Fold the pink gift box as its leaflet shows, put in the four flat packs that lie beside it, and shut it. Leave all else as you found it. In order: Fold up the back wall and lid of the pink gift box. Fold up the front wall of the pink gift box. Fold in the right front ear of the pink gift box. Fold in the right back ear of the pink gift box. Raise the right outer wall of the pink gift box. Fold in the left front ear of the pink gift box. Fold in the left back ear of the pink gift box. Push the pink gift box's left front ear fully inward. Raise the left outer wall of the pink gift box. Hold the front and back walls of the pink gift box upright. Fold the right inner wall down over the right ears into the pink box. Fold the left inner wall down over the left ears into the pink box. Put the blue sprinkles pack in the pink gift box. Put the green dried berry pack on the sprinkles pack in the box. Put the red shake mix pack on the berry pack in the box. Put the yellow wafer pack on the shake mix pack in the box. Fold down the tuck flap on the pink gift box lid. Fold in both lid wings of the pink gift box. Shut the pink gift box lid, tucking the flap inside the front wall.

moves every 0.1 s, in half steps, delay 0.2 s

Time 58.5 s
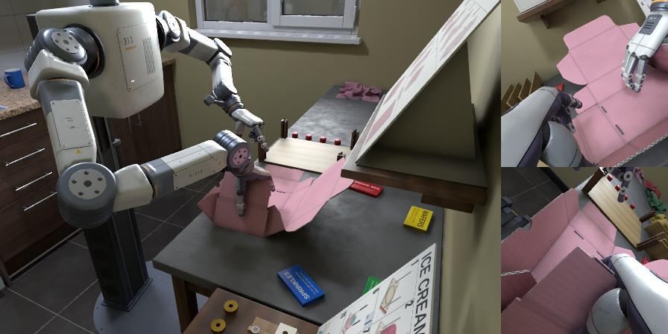C528 R496639457506599490542506591096t515487622i521605624m504606625r488607622l471604602e424587385 L497625514508592463418528551071t515512623i516396624m506456575r490460567l479461560e463570625

R495552493 L492538501490496489500t500484500i499512501e474522502
R495572495509506505500t498510502 L485566506483492480500i500511501e450544502
R492580489t497510502 L483574505480490475500t500495500i500506498
R487584482 L491566497480490473500t500494500i500499500l500500499
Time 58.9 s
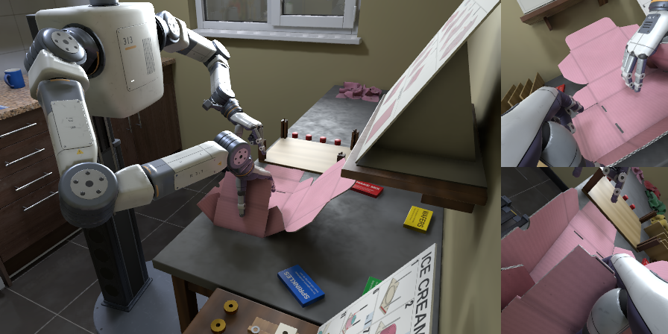C528 R498640458508599489542507590096t516485622i521603625m504603625r488603622l472602604e425588387 L496632515516589457419536546050t515497623i515408626m506456575r490460567l479461560e458574625

R485588478 L512550484482490472500t501484500i501511501m500500497r500500497l500500498
R482592474t496514503 L527534476482492476500t499500500i500502499m500500499r500500499l500499500
R507506491502500502500t496517505i500499500m500499500l501499500 L503498493505502505500m500500501
R506504489t496518505 Lr500500501l500500501
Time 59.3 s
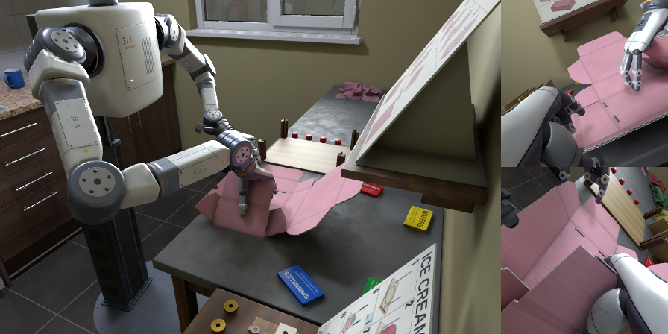C528 R499642459507598484544511589096t516480620i521603625m504603625r488603622l471602604e427589389 L496642514534578447425557534036t515487624i515416626m506456573r490460565l479461559e445588622

Rt496517504l501499501 Lm500500501
Rl500501500
hold
Rt501510503 L502500500
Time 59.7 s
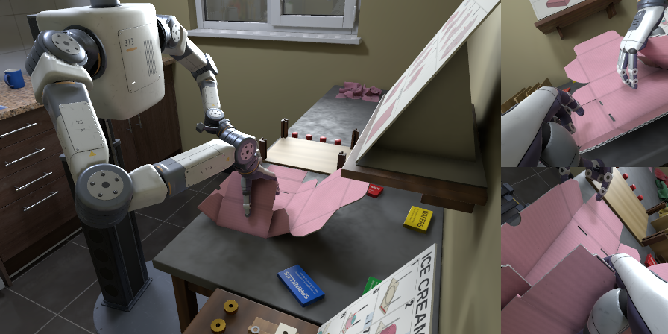C528 R500641458507598482543513589096t511488622i521601625m504602625r488603622l472601604e429589389 L495640514528582451422550539047t514495624i515411624m506456575r490460566l479461560e447584624

Rt503509503 Lt501500500
hold
Rt503511503
Rt504510502i500501500m500501500 L500494502503498504500
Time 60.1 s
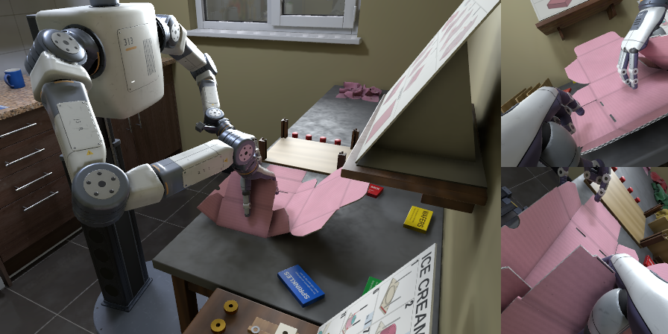C528 R500641458507598484543512590096t511486622i521601625m504602625r488603622l472601604e428589389 L495640514528582451422550539047t514495624i515411624m506456575r490460566l479461560e447584624

Rt505510502 L495470507514494512500
L490448503525492518500e549464503
Rt505508502 L493442481532492524500
Rt506507502 L507454452532494524500
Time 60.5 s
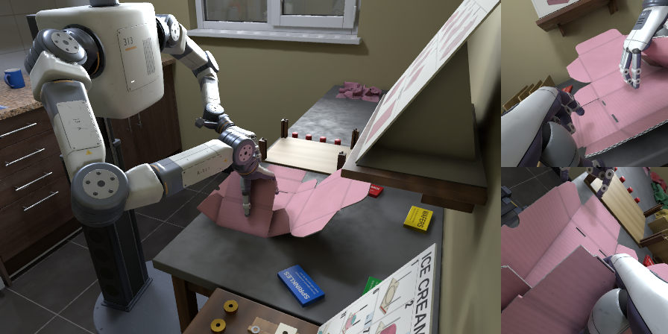C528 R500641458507598484543512590096t512488622i521603625m504603625r488603622l472601604e428588389 L493635515524588458418541540047t515495624i515411624m506456575r490460566l479461560e452579625

L526474419529498520500
Rt506508502 L541494397525502516500
Rt507508502 L553516393524502515500
L558540404524502515500e571546370
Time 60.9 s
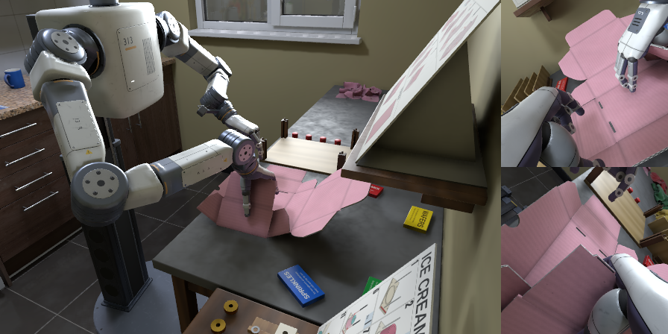C528 R500641458507598484543512590096t512487622i521603625m504603625r488603622l472601604e428588389 L497629502512597477413521544047t515495624i515411624m506456575r490460566l479461560e467591608

Rt507508502 L557566425524500515500e552528391
L548580446520500513500e532522416
Rt507508502 L526570474511500506500e508516456
Rt508508502 L511550492
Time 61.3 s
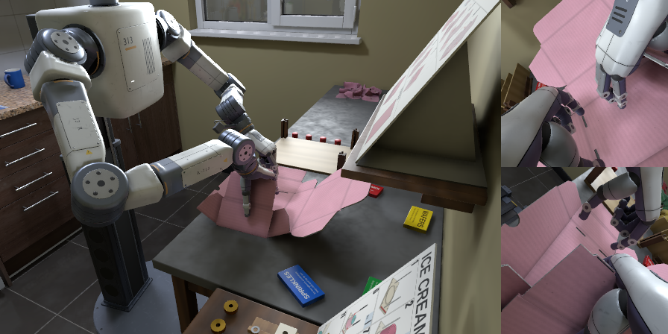C528 R500641458507598484542512590096t513487622i521603625m504603625r488603622l472601604e428588389 L507640487502600494412505547047t515495624i515411624m506456575r490460566l479461560e478598585

L502534502
R494506499t508504501i500503499m500504500r500504500l499504498 L500526500
R491484493510502500500 L500516500t497500500
R490462487514504502500t508504501
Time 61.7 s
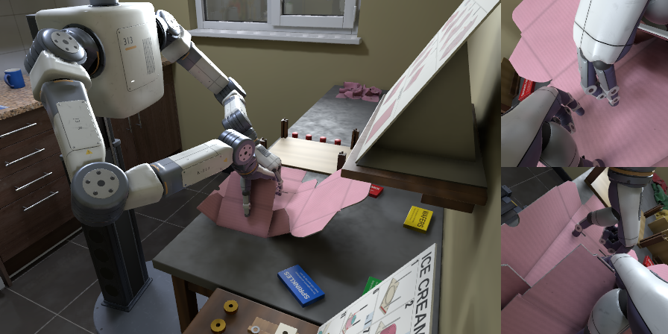C528 R500641458507598484542512590096t514488622i521603625m504604625r488604622l472601604e428588388 L508647486502600495412504547048t514496623i515411624m506456575r490460566l479461560e477600583

R491444483514504502500r500501500
R495436483512502502500
R499438482510502500500
R501438482510502500500t499500500 Lt500498500
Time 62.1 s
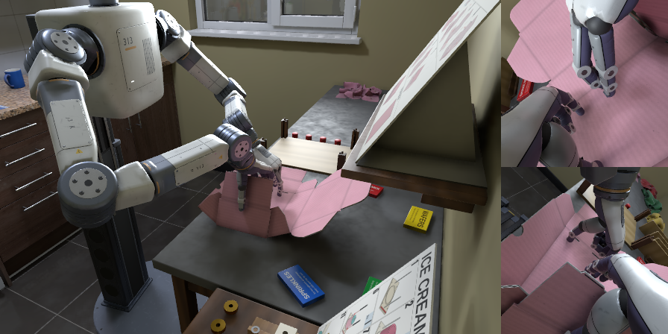C528 R497631455506599492544505590096t521491623i521605624m504606625r488607622l472604602e425585384 L508647485501600496412503547048t513496623i515411624m506456575r490460566l479461560e477600583

R501434482508502501500t496497500
R498428486506500501500t494497500
R497422490t495498500
R497428494t497499500
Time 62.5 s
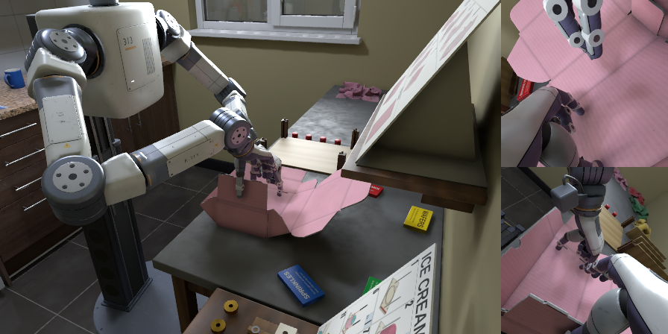C528 R497618452506600497544499590096t518488623i521605624m504606625r488607622l472604602e423579380 L508647485501600496412503547047t513496623i515411624m506456575r490460566l479461560e477600583

R499456496 Lt500498499
hold
hold
hold
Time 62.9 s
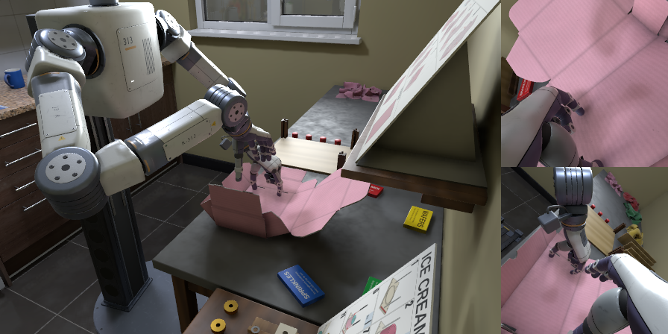C528 R496608451506600498544499590096t515487623i521605624m504606625r488607622l472605602e424576378 L508647485500600496412502547047t513496623i515411624m506456575r490460566l479461560e477600583

Lt499498500
hold
R502502502
R501500504 Lt498499501
Lt499499501
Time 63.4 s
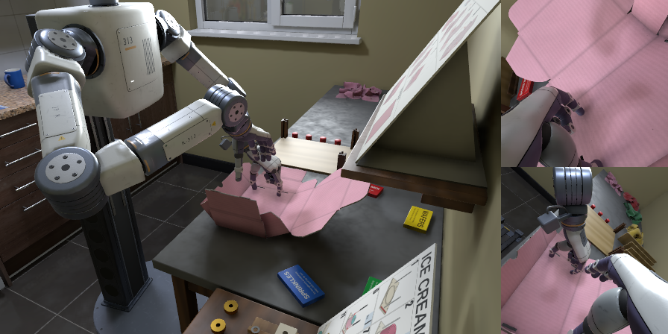C528 R496608451506600498544499590096t515488623i521605624m504606625r488607622l472605602e424576378 L508647485500600496412502547047t512495623i515411624m506456575r490460566l479461560e477600583

hold
hold
Lt499498500
R502508500t500504501i500497501m500496500r500496500l501497502 L501516504
R500534498t500508502m500498500 L498516498
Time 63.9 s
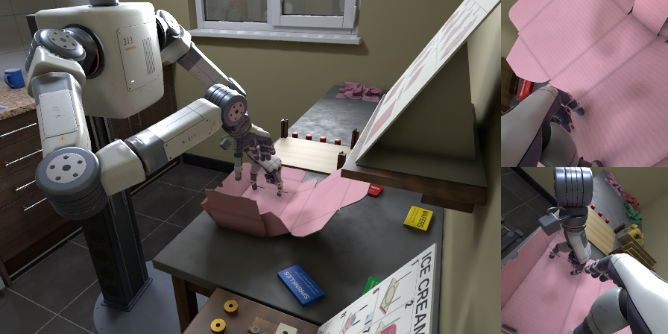C528 R496608452506600498544499590096t515488623i521605624m504606625r488607622l472605602e424576378 L508647485501600496412503547048t512496623i515411624m506456575r490460566l479461560e477600583

R499566496t500503501m500497500 L495516493t499498500
R501584496 L492516487
R502588498 L490516485
R502588500 L489514483
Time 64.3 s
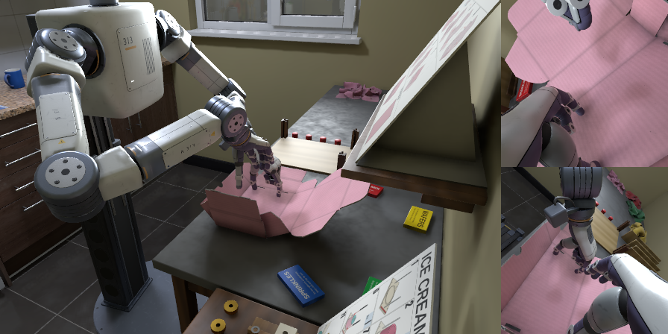C528 R496618452506600498544499590095t515492624i521603625m504603625r488603622l472602604e422579379 L508647484500600496412502547047t507495623i515411624m506456575r490460566l479461560e477600581

R502586502 L488514486t507498501
R505586503 L490514489
R505582505 L493508495495498497500t509498502
R503566506 L492472501490498489500
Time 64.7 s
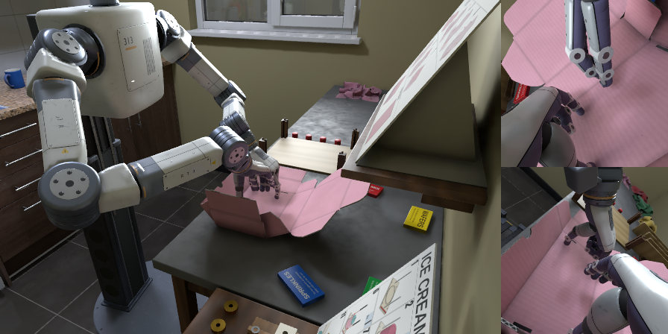C528 R496636452506600498544499590096t515492624i521603625m504603625r488603622l472601604e419586382 L506647481501600496412502548046t503495622i515411624m506456575r490460566l479461560e477602578

R502546502 L485432508483496480500t510499502e491496532
R500530500e501504504 L471406521478496475500t505501500e485492545
R498524500 L450412534480496477500t503502499e474494553
R500522500 L430434545480496477500e455502561
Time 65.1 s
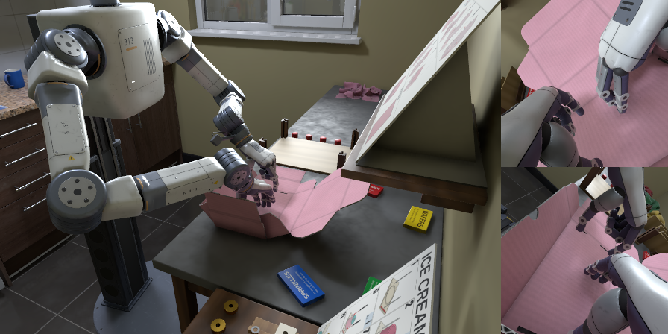C528 R496647453506600498544499590096t515491624i521603625m504603625r488603622l472601604e419589385 L503636482511599487412516546045t514494624i515411624m506456575r490460566l479461560e475601583

R498524498 L417462551480496477500e437506568
R498524498 L414500549478496475500t500501500e420508571
L425530540480496477500e418506563
R497524496t500502501 L464552518488498486500
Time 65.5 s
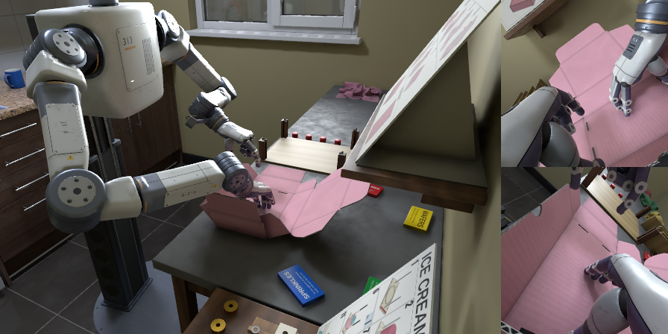C528 R497647453507600499544498590096t515490624i521602625m504602625r488603622l472601604e419589385 L488627491528593474416536539047t515495623i515411624m506456575r490460566l479461560e464602596

L508558497495500495500
Rt501503501i501501500 L525542490
Rm500502502
Rt501503501
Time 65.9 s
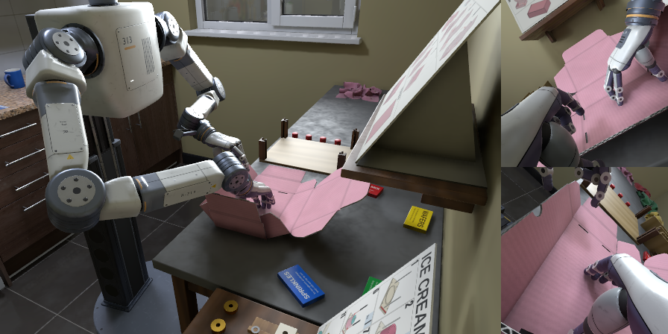C528 R497647453508600499544497590096t515490624i521602625m504601624r488603622l472601604e419589385 L486636493534589469418544537047t515496623i515411624m506456575r490460566l479461560e457603600

Rt501504501
hold
Rm499503501
hold
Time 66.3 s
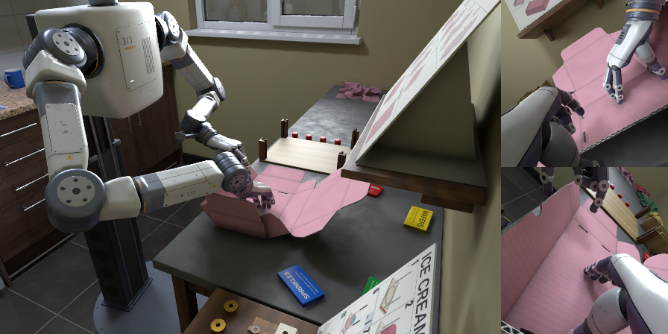C528 R497647453508600499544497590096t515490624i521602625m504601625r488603622l472601604e418589385 L486636493534589469418544537047t515496623i515411624m506456575r490460566l479461560e457603600

Rt501505501 L506504499
L508504499
hold
Rm499503501
Rt502506501
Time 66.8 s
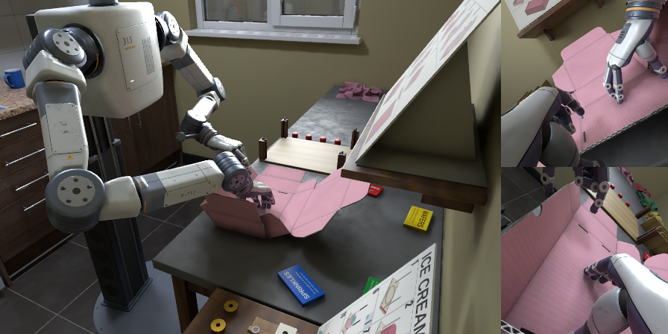C528 R497647453508600499544498590096t515490623i521602625m504602625r488603622l472601604e418589385 L486637493534589469418544537047t515496623i515411624m506456575r490460566l479461560e457603600

Rm499504501
Rt502507502 L508500499
Rt502507502i500500499 L522498497500498500500
Rt502506501 L532494495
Rt502505501 L534486495501498504500
Ri500502498 L532480495503500506500
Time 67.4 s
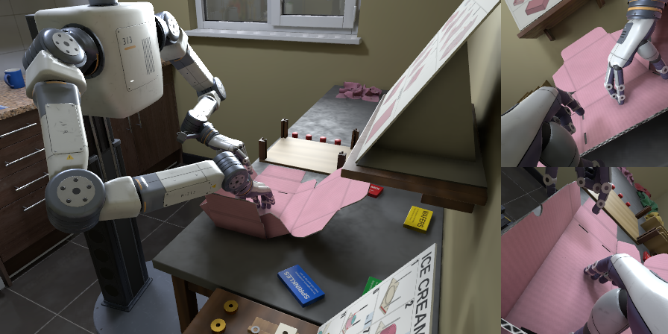C528 R497647453508600499544498590096t515490623i521601626m504602625r488603622l472601604e418589385 L488636493535589470418544536047t515496623i515411624m506456575r490460566l479461560e458602600

Ri500504498 L535478493503500510500t499500500
Ri500505497 L539482488506500511500e540488484
Ri500506497 L541484488506500511500t498499500
Ri500507497 L537490490503500510500
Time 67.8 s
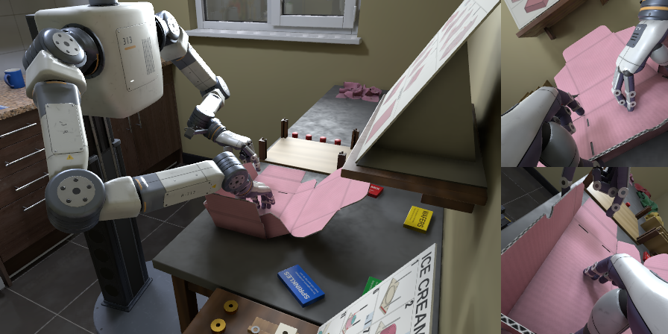C528 R497647453508600499544497590096t515490623i521600626m504602625r488603622l472601604e418589385 L494632491530591471416540536048t515497623i515411624m506456575r490460566l479461560e464601598

Ri500507496 L529496492
Ri500508496 L519498495500500502500t498498499
Ri500502499m500504501 L512500496t498497499
Ri500499500 L501504504498500498500
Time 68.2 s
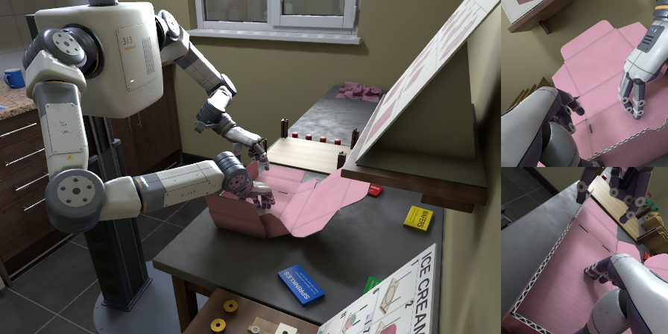C528 R497647453508600499544498590096t515490623i521604625m504602625r488603622l472601604e419589385 L500630490526593473414535537049t514497624i515411624m506456575r490460566l479461560e468599595

Ri500498501 L480510517491502493500
L465520536484504488500t499497500
L464534554480506487500t499498500
L476538556482506491500t501500500
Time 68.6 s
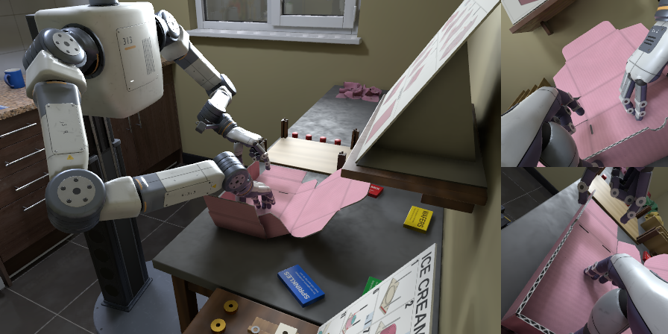C528 R497647453508600499544498590096t515491623i521601626m504602625r488603622l472601604e419589385 L498631491528591470415539537046t513495623i515411624m506456575r490460566l479461560e463599601

L489528536489506496500t502502501
hold
hold
Rt501505501 Lt501500500
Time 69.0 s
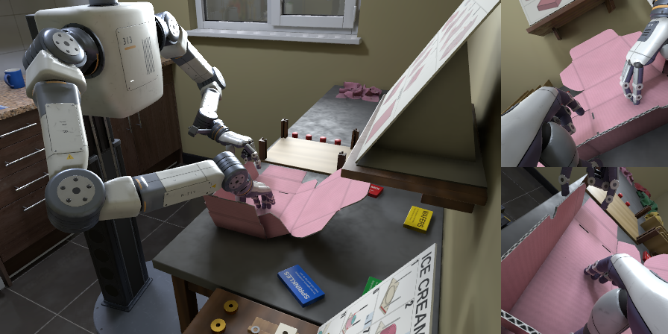C528 R497647453508600499544498590096t515491623i521602625m504602625r488603622l472601604e418589385 L493636500532585459419547535047t514495623i515411624m506456575r490460566l479461560e456594611

L504502499e508498499
R498526498 L517508516496502501500e507480517
R498528498 L532516538490506501500e501460536
L543520554488508502500
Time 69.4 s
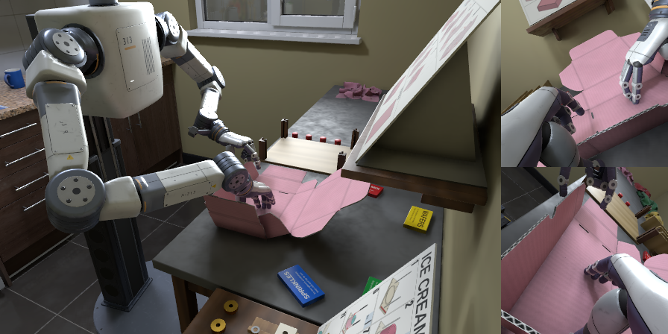C528 R497647453508600499544498590096t515491623i521602625m504603625r488603622l472601604e419589385 L493637500532585459419547535047t515496624i515411624m506456575r490460566l479461560e457593612

L545522554486508502500
L549514533489506508500
L554504506494506513500
L561494479499506522500
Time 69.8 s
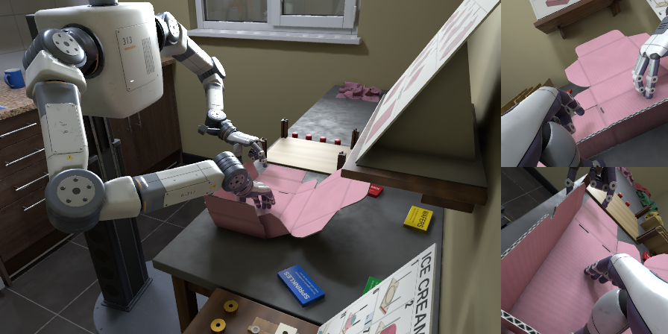C528 R497647453508600499544498590096t515491623i521602625m504603625r488603622l472601604e419589385 L501640510529582450421549535047t515496624i515411624m506456575r490460566l479461560e456584619

L565492462500504528500
L562492440503504532500t498499500e590484452
L549494424507502533500
L526500419511502531500
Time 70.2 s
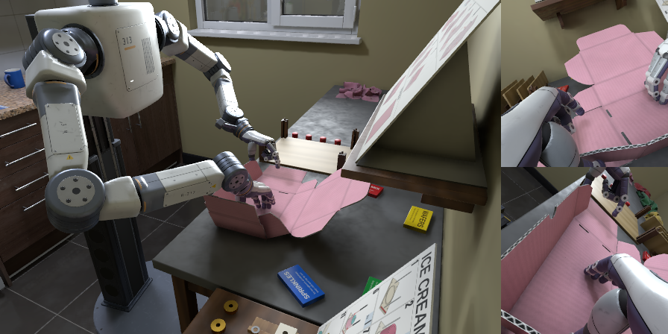C528 R497647453508600499544498590096t515491623i521602625m504603625r488603622l472601604e419589385 L511639505514584448415537537048t515497624i515411624m506456575r490460566l479461560e469582614

L504506422510500527500
Rt500505501 L486512433510500525500
L478516447510500523500
L493510497505500521500
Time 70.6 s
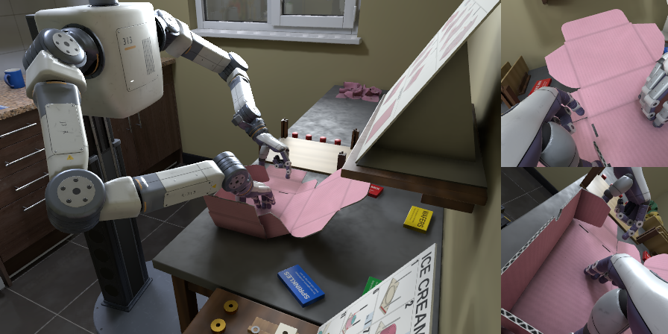C528 R497647453508600499544498590096t515491623i521602625m504603625r488603622l472601604e419589385 L514639490496588454410517540048t512496623i515411624m506456575r490460566l479461560e483582600

L518500552499500518500t501499499e504454538
Rm500503500 L549496584493500517500t501499499e497432561
L565498583490500516500t502501500e501432548
L583502568490500516500e516432524
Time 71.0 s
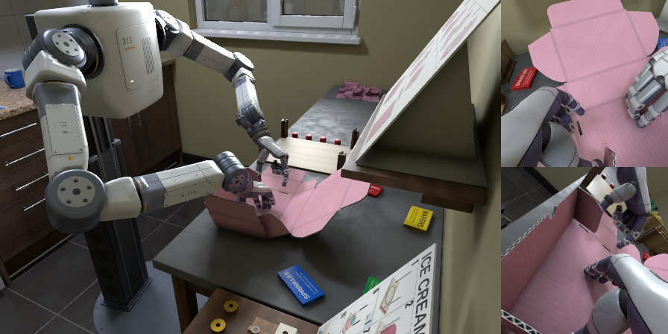C528 R497647453508600499544498590096t515491623i521602625m504603625r488603622l472601604e419589385 L514640492484588456409504541046t513494623i515411624m506456575r490460566l479461560e485575604

R498528498 L589508553492500515500e534430499
Rm500502501 L577510529494498513500
L552514508495498509500
Ri501500500 L534518495497500507500
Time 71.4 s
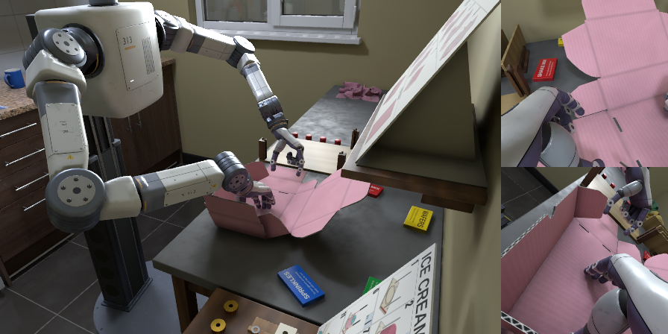C528 R497647453508600498545498589096t515491623i521602625m504603625r488603622l472601604e419589385 L529640505475583450409497541047t515495623i515411624m506456575r490460566l479461560e490561606

R498528498499500504500 L527520492499500506500
Rm500502502 L529518492499500506500
L526520486497500507500e549448434
L531518489e553438421
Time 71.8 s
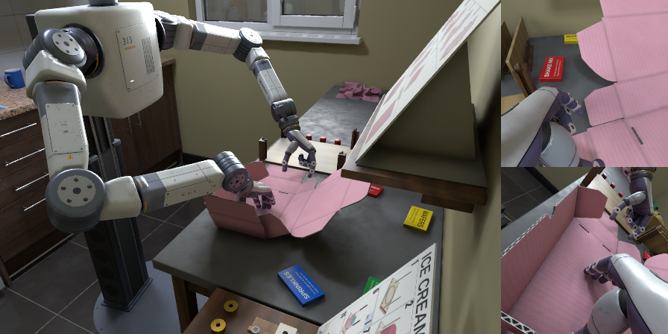C528 R497647453508600498545498589096t515491623i521602625m504603625r488603622l472601604e419589385 L535643504471581448409494541047t515496623i515411624m506456575r490460566l479461560e497556598

L522516485499500504500e537464436
L511516476e515502465
L497514468
Rt500505501 L493508469
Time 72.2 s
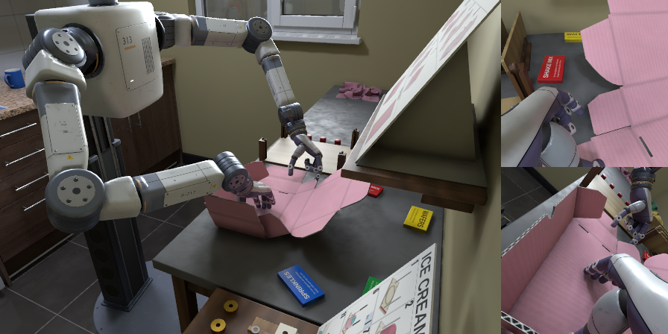C528 R497647453508600499545497589096t515491623i521602625m504602625r488603622l472601604e419589385 L539645501469579447409492541047t515496623i515411624m506456575r490460566l479461560e504549586

hold
L501504494
hold
hold
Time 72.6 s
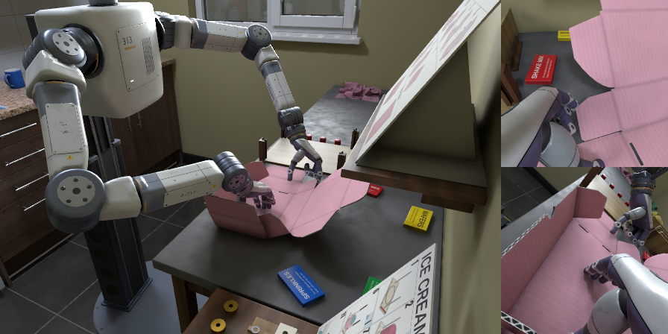C528 R497647453508600499545497589096t515490623i521602625m504602625r488603622l472601604e419589385 L538646497469579447409492541047t515496623i515411624m506456575r490460566l479461560e502555588

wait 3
L504506501
hold
L504504499
hold
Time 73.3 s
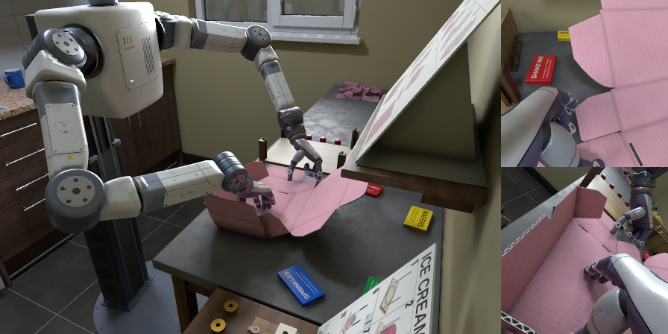C528 R497647453508600499545497589096t515490623i521602625m504602625r488603622l472601604e419589385 L538646497469579447409492541047t515496623i515411624m506456575r490460566l479461560e502555588

Rm499503501
Lt500501501i500498501
L490498498t500502501
Rt500505501 L478486503501500496500
L471476510505500491500t500504500i500497500
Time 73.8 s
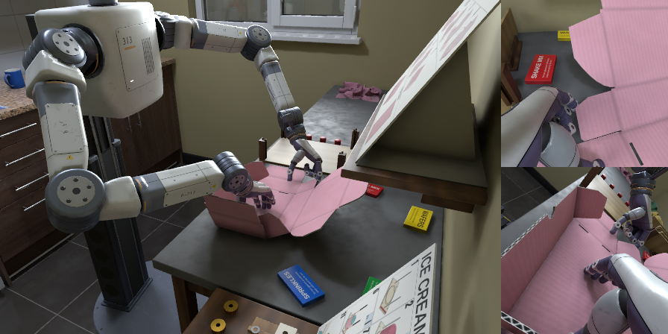C528 R497647453508600499545497589096t515491623i521602625m504602625r488603622l472601604e419589385 L538646496469579447409492541049t515496624i515409625m506456575r490460566l479461560e501556590

L458468506508500487500t500503500
L445464494509500482500t500504500i500497500
L440470477509500480500t500504500i501496500
Rm500503500 L443482458509500482500t500504500i501496500
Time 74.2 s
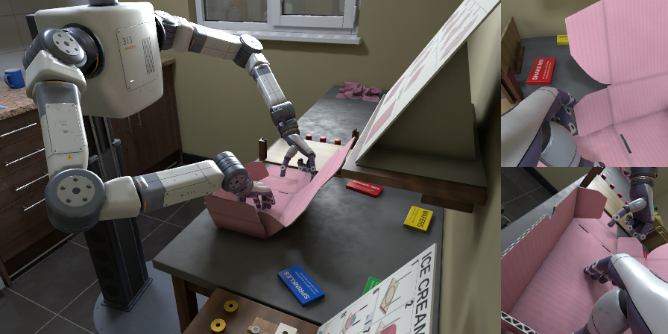C528 R497647453508600499545497589096t515490623i521602625m504602625r488603622l472601604e418589385 L530641498474583450409496541054t515500624i514405625m506456575r490460566l479461560e490567602

L448498447511502492500t500504500i501495500
L450512447512502500500t500504500i501496500
Ri499500500 L460520451t501505500i502496499
Rm500503501 L467528454i502498499e506530463
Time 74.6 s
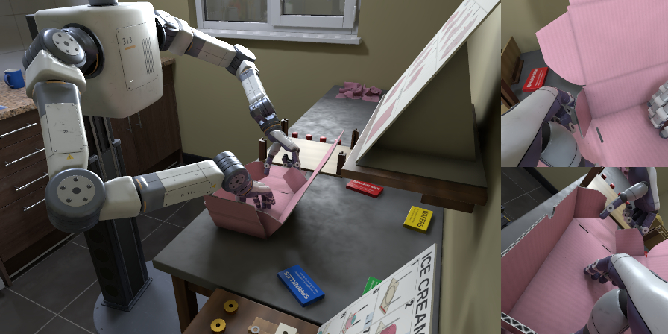C528 R497647453508600499545498589096t515490623i521602625m504602625r488603622l472601604e419589385 L518637491483588456408502540064t515505624i514397624m506456575r490460566l479461560e488575599

L475530457t500504499i502497498e505530463
L478532461t500503499i502494497e501530465
Rm500503502 L483530468e499528470
L488524475i501494498
